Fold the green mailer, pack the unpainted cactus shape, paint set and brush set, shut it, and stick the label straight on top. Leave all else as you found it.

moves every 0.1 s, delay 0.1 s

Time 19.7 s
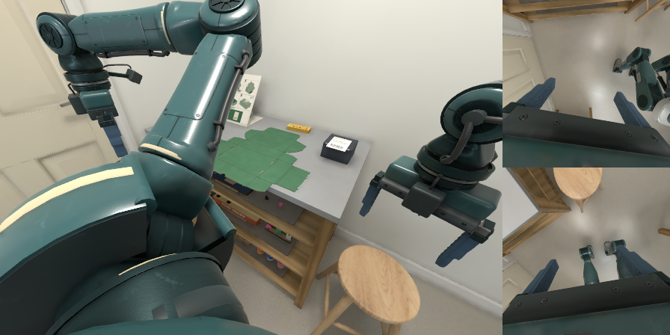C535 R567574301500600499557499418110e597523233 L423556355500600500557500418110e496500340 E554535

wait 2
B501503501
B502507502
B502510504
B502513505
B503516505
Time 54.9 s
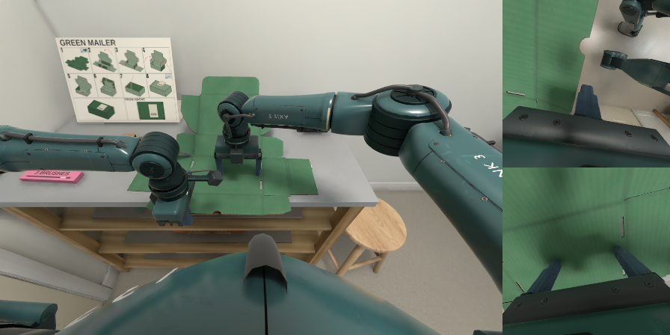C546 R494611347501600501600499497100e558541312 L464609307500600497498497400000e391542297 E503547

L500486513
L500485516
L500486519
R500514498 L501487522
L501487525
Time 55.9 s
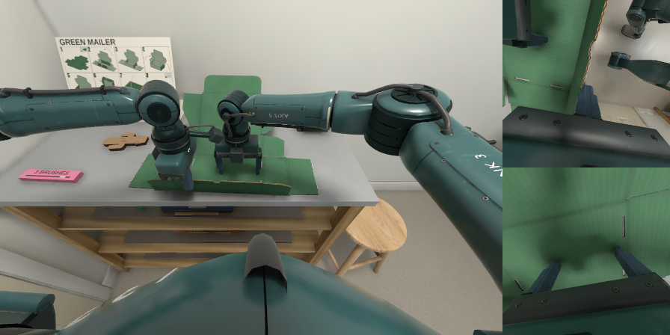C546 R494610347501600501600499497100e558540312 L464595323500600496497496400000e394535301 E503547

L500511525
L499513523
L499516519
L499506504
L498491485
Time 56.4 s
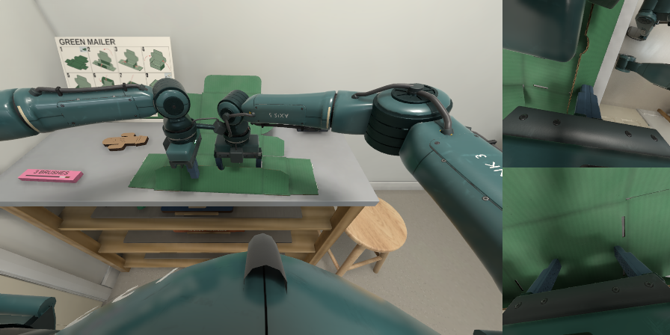C546 R494610347501600501600499497100e558540312 L465600336500600497498497400000e398537304 E503547

L499485470
L499488463
L496494458500498500500
L489499456501497499500e479496479
L475502468503493497500
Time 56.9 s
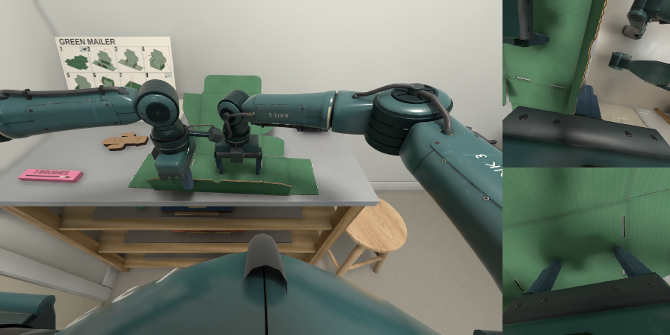C546 R494610347501600501600499497100e559540312 L464595323500600497498497400000e393536299 E503547

L460503486505488495500
L451504498505485494500
L449504501505485495500
L464504501504489497500
L484502501
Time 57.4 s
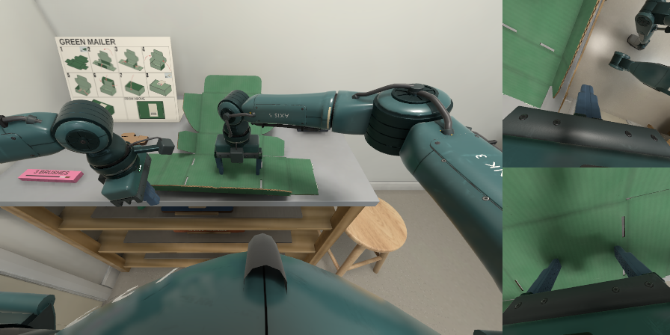C546 R494610347501600501600499497100e559541312 L443596313508599507520505402000e374538273 E503547

hold
L500501501
L500501501
L499503509500501500500
L497506521500503499500
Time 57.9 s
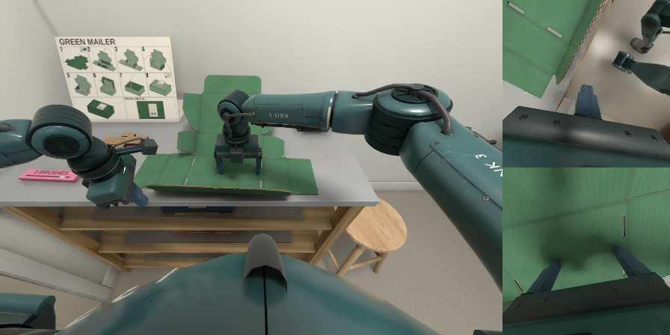C546 R494610347501600501600499497100e559541312 L439597313508599509524507403000e372539268 E503547

L497508525
L498507521499499500500
L501500522499493500500
L504492528499487499500
L511489531499483499500e513493526
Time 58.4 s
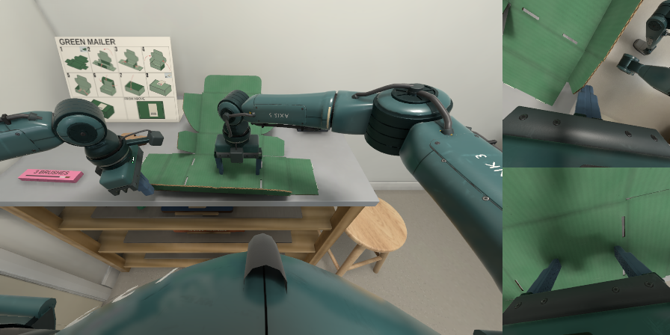C546 R494610347501600501600499497100e559541312 L439599324509599508525506403000e374539274 E503547

L518489530499482499500e517492530
L527493523498481498500e520492531
L533497517498480498500e522496531
L536503507498479498500
L535506500499479498500
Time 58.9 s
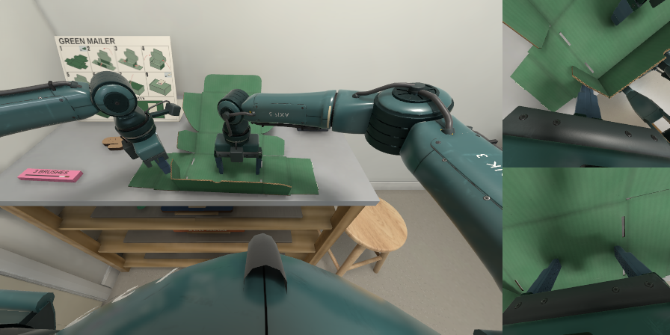C546 R494610347501600501600499497100e559540312 L450594336509599508556501417000e384535289 E503547

L518491502499486499500
L495467512500496500500
L468465511500495501500
L448483502498485503500
L438503500497477504500e477502470
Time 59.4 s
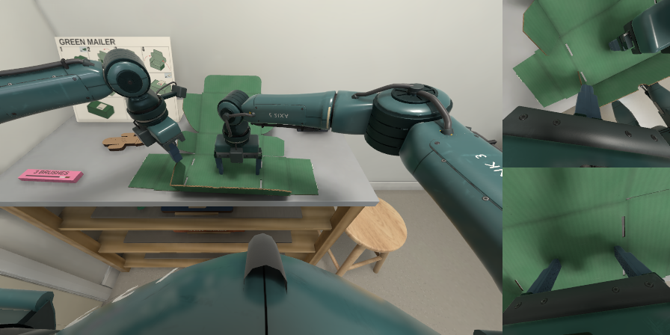C546 R494610347501600501600499497100e558541311 L453585339507599509573501432000e386533293 E503547

L438515506497474504500e482502474
L443526515497474504500
L450533523497474504500
L454537528497475504500
L456538530497476504500
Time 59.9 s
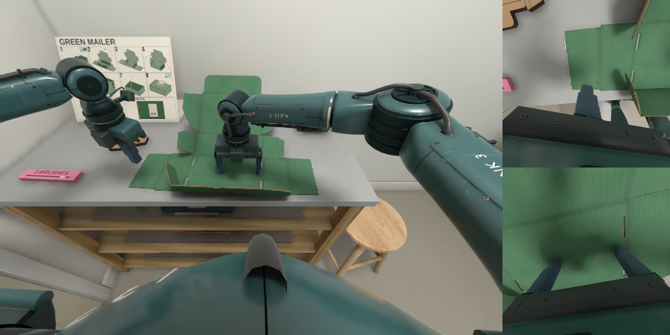C546 R494610347501600501600499497100e559541312 L423593344498600504595504470000e379536282 E503547

L470527522498483503500
L487513510
hold
hold
hold
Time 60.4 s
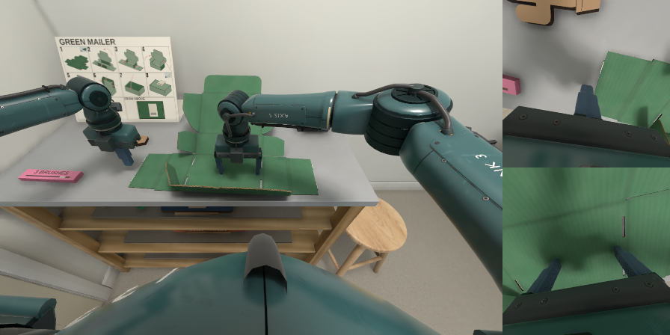C546 R494610347501600501600499497100e559541312 L410604353493600500600507494000e381539286 E503547

hold
hold
L501500501
hold
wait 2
L501508502
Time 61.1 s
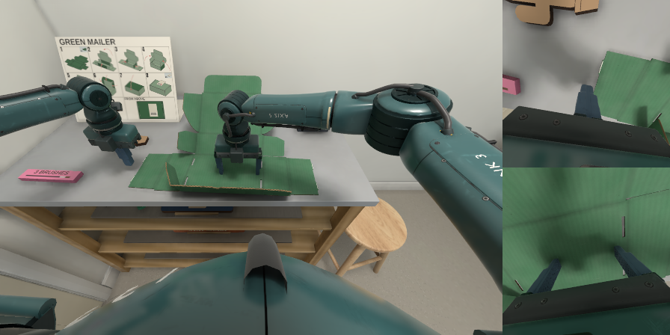C546 R494610347501600501600499497100e559541312 L411604353493600500600507494000e381539286 E503547

L503515502
L503519501
L503518501
L506512501
L510505501
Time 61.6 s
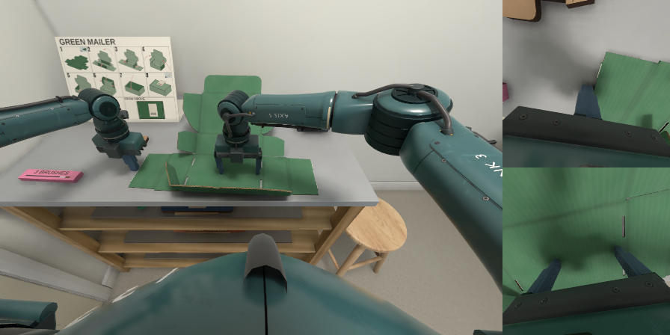C546 R494610347501600501600499497100e559541312 L412610353493600500600507494000e382541287 E503547

L511502501
L508499501
L507495501
L507491501
L509487501e500493502
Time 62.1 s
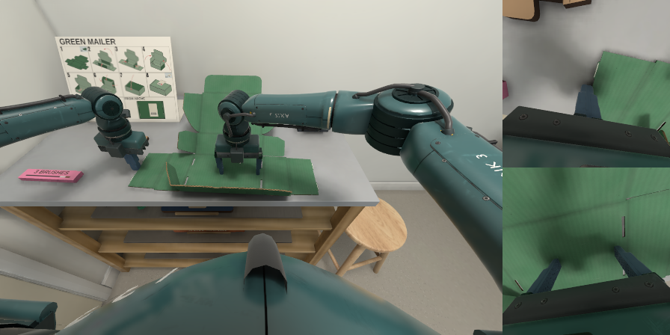C546 R494610347501600501600499497100e559541312 L414609353491600500599509495000e383541288 E503547

L511486501e502493502
L512485501e501493501
L514486501
L516486501
L519487501
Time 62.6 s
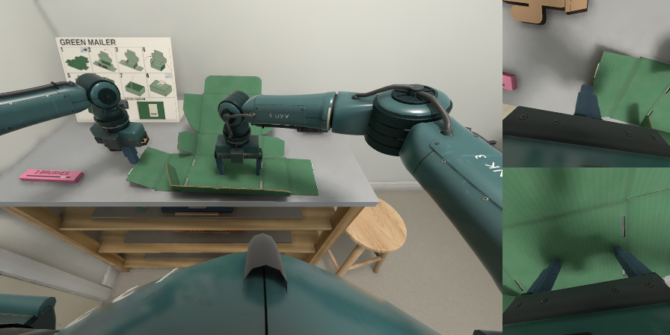C546 R494611347501600501600499497100e559541312 L416601353491600500599509495000e383538288 E503547

L520489501
L517493501
L500500502
L482508502
L475520503500500499500
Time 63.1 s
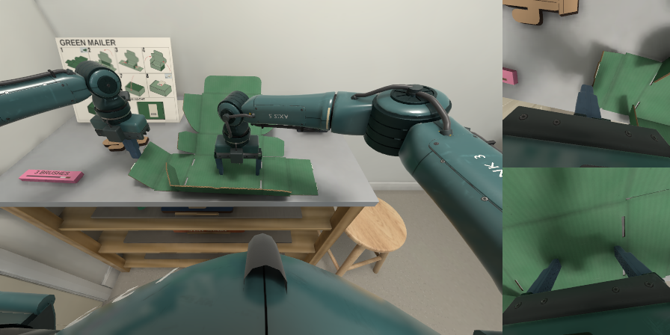C546 R494611347501600501600499497100e558541312 L420596353492600500599508494000e384536290 E503547

L479530502
L490531501500500498500
L501524501500500496500
L510508501500500495500
L514495500500500496500
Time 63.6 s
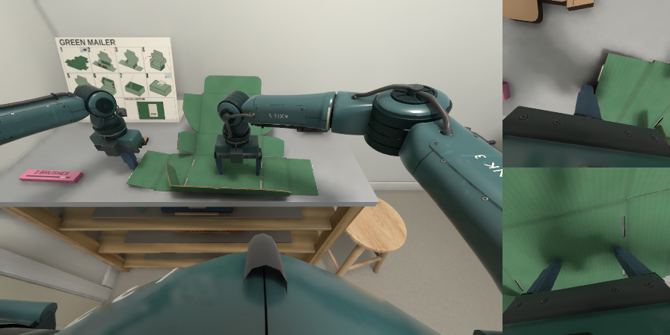C546 R494611347501600501600499497100e559541311 L413609353496600500600504494000e382541287 E503547

Re501507500 L515485500500500497500e502492502
L519481500
L524480500
L526481500499500498500
L526480500499500491500
